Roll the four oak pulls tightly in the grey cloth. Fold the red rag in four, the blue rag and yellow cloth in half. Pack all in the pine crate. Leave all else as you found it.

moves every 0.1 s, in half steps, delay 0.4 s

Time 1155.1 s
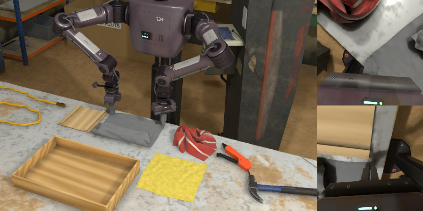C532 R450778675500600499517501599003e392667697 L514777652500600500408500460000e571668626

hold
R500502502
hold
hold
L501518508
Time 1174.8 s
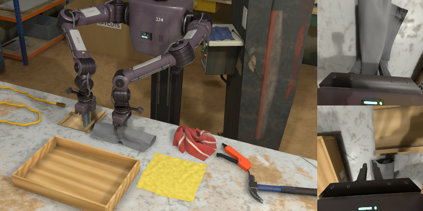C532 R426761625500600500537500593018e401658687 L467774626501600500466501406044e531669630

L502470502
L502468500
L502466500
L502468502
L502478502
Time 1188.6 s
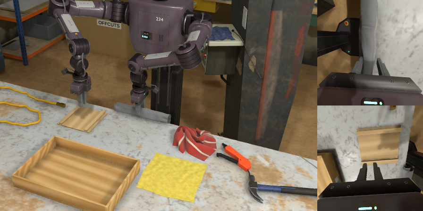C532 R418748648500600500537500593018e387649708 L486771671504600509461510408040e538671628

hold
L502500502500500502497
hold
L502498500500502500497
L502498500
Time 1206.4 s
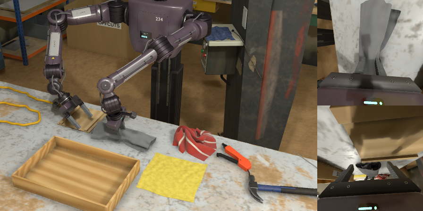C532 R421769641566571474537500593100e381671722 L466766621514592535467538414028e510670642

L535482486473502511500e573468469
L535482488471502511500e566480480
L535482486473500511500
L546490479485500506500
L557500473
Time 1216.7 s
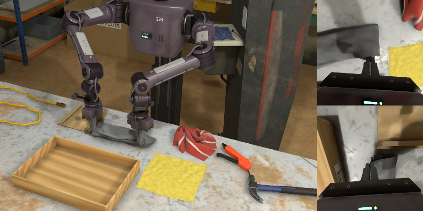C532 R434763622500600500531500595002e408657682 L488764602500600499582499442002e553669625

R514470535500504500500 L514470537
R517474538 L517474540
R517480546502504500500 L519480544e516482502
R520482548502504500500 L519482546e513470505
R517484544500504500500 L517484544
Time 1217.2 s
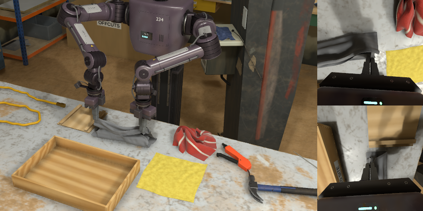C532 R437753630500600499534501594002e402650687 L492753610500600499582499442002e559657625

R511490529 L511490529
R505496509 L505496511
hold
hold
L500500502
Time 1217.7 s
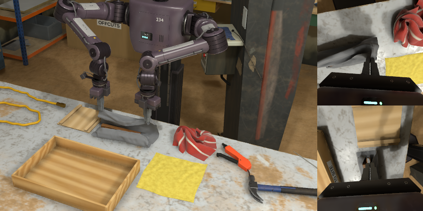C532 R441748641500600500536500593002e398648692 L496748620500600499582499442002e564652626

R500498504
R501496506 L498498504
L498498504
hold
L500500502
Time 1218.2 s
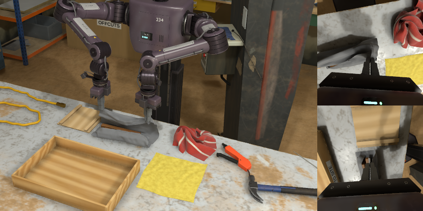C532 R441749641500600500536500593002e398648692 L496749620501600499582499442002e564652626

hold
hold
R506502521 L508498521
R515506541 L517496538
R518508548 L519496544
R515510547e493502507 L519498546
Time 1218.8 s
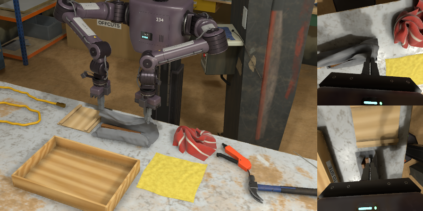C532 R441748641500600500536500593002e398648693 L496749621501600499582499442002e564652626

R515516545 L520508548
R517520542 L522520548502498500500
R517524542 L522526550
R517524542 L522526550500498500500
R517530542 L519532544e500518498
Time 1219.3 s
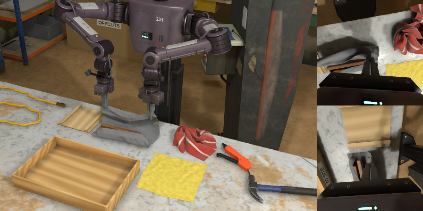C532 R445751652500600500536500593002e395649695 L500749632500600499582499442002e568653626

R517536538 L517538540500496500500e492520499
R514538535e503522492 L516540536e494520499
R512536533 L516538534500498500500e498526498
R511532525 L513538525500498500500e494524497
R508532517 L508536517500496500500e496526498
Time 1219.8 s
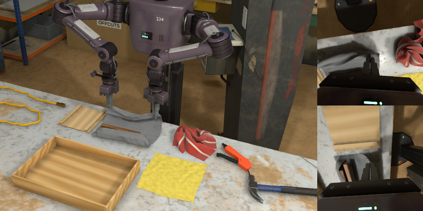C532 R449759663500600500536500593002e394654696 L506758644501600500583499444002e569658626

R506530513 L505532511500496500500e496522498
R506530513 L505532509500496500500
R503528512 L500530496
R503526508 L494530483
R502520504 L488524469
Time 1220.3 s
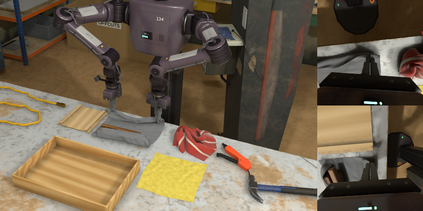C532 R452769669500600500536500593002e395660694 L508768650501600500585499447002e568664626

R500512502 L486516465
L489506477
R500500502
hold
hold
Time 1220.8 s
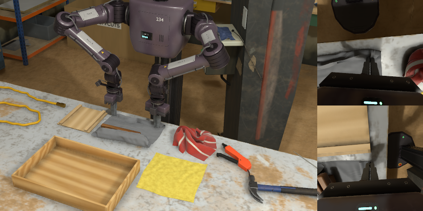C532 R452775671500600500536500593002e395664693 L506776644501600500585499448002e566668626

hold
hold
R502500500 L502500500
R502500498 L502500500
hold
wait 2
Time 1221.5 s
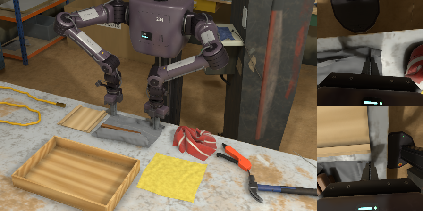C532 R452775671500600500536500593002e395664693 L506776643501600500585499447002e566668626

R500498502500502500520 L500498502500498500518
hold
R500500502500500500500
hold
hold
hold
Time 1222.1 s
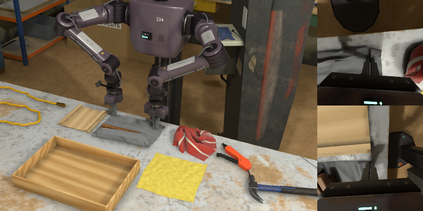C532 R452776670500600500537500593002e396664693 L506776643501600500586499448002e566668626

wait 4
R500478502 L500480500
R500440500e495458509 L500446500e508464499
R497434492 L499440494498508500504
R490464479 L496464482500524500500
R484490466 L493486473500534500500
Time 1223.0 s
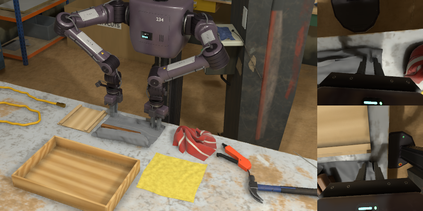C532 R452775670500600500537500593022e396664693 L506776643501600500586499448020e566668626

R481498460 L490494469500534500500
R483498462 L491494471500534500500
R484496466 L493492471500536500500
R484496466 L493492473500536500500
R484496464 L493492473500536500500e486484500
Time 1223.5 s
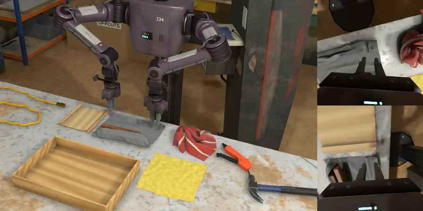C532 R450765664500600500537500593022e394657695 L504766639500600499575499433024e567661626

R482496464 L493492471500536500500
R482496464 L491492471500534500500
R484498464 L491494471500534500500
R484496464 L493494471500536500500
R484496466 L493492471498536500500
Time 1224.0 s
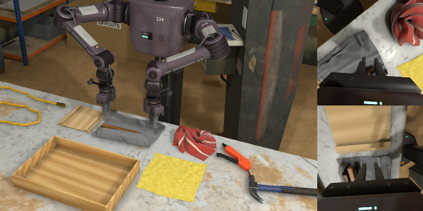C532 R445764654500600500537500593022e395657693 L502764630500600500548499412024e566658626

R484496466e513496486 L493492473498534500500
R482496464e513494486 L491492473500534500500
R482496464e513498486 L491492471500536500500
R484496464e518502482 L493492471500536500500
R484496464 L493492471500534500500
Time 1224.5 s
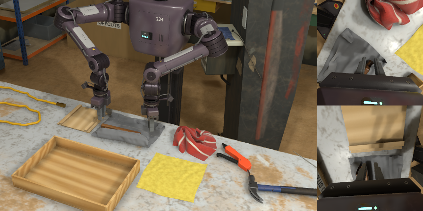C532 R440764643500600500537500593022e397656691 L499762621500600499516499401024e563655626

R487496473 L494492479500526500500e484486502
R495498489 L499496492
R500498500 L500498500498504500500
hold
hold
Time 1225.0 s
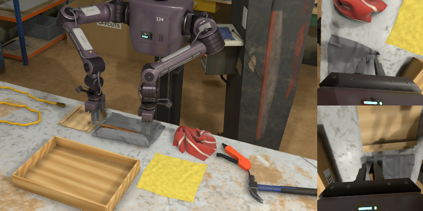C532 R435763632500600500537500593022e401656687 L497761613500600500482500402024e559651626

hold
R498530496
R495560494
R496560498
R498542500
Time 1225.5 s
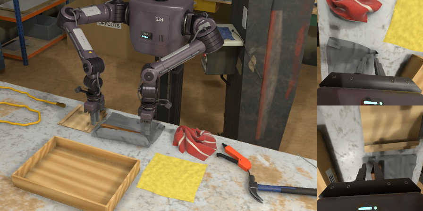C532 R435763632500600500537500593022e401656687 L497760612500600499480499402024e558650626

R500528502
R502516502
hold
R500500502
hold
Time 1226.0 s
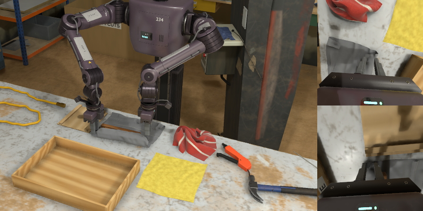C532 R434776631500600500537500593022e404663685 L497761612500600499480499402024e558650626

hold
R500500502500500500496
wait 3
R500500502500500500497
hold
R500500502500500500496
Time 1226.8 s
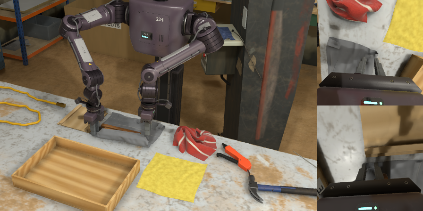C532 R434777631500600500537500593021e404664684 L497760612500600499480499402024e558650626

hold
R500500502500500500497
hold
R500500504500500500497
hold
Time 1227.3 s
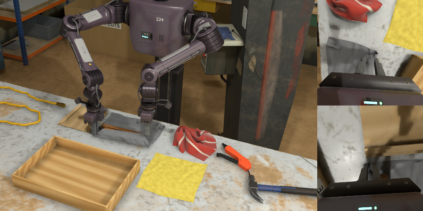C532 R434777631500600500537500593012e404664684 L497760612500600499480499402024e558650626

hold
hold
R500500502500500500497
hold
hold
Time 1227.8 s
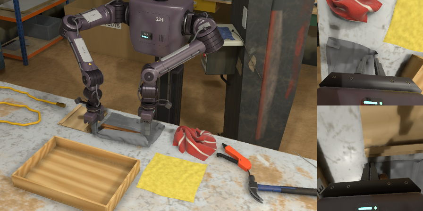C532 R434777631500600500537500593002e404664684 L497760612500600499480499402024e558650626

R498484496500500500506
R495466489e506480495
R489462475e513480490
R484472466e518486484
R483490460e526504479
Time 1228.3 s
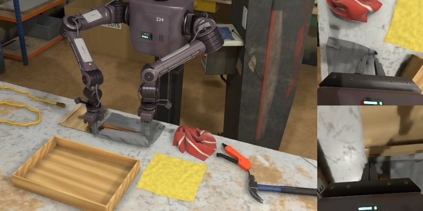C532 R434777631500600501537499593002e404664684 L497760612500600499480499402024e558650626

R485508461
R489518473
R492518485
R497512494
hold
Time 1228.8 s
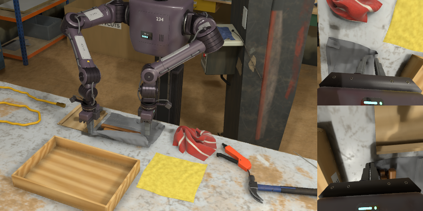C532 R430771621500600501537499593002e408662681 L497761612500600499480499402024e558650626

R500498502498500500500
hold
hold
L504508520500504500496
L508518535500508500500
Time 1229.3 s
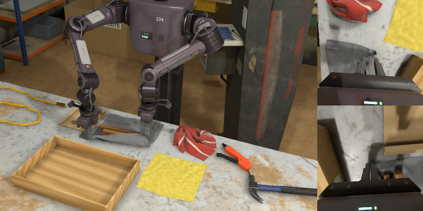C532 R429774619500600500537500593002e410664679 L497760612500600499480499402024e558650626

L511522543500512500500
L509524539500512500500
L505544524500506500496
L501562506500502500496
L496544486500500500496
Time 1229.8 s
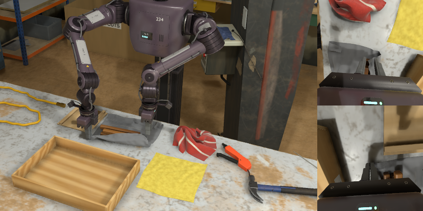C532 R429774619500600500537500593002e410664680 L498764618500600499475499403022e559652626

L493514475500500502496
L491500471500500502496
L491500471500500500497
L490502469500500500497
L490504465e486518500
